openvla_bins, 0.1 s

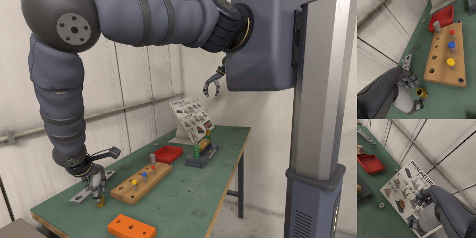R 218 -159 1098, 8 97 22, -97 3 22, 39, tips 15 20 124, 21 74 125, 4 74 126, -12 75 122, -28 76 109. L -264 252 568, 8 97 21, 22 19 -96, 36, tips 15 -21 124, 21 -73 125, 4 -73 125, -13 -73 121, -28 -76 110. Base. Camera 1206, -8 -97 -21

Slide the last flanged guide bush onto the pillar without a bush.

128 128 128 128 128 128 103 128 128 128 128 128 128 128 128 128 128 128 128 128 128 128 129 132 130 128 128 128 97 128 128 128 128 128 128 128 128 128 128 128 128 128 128 128 128 128 128
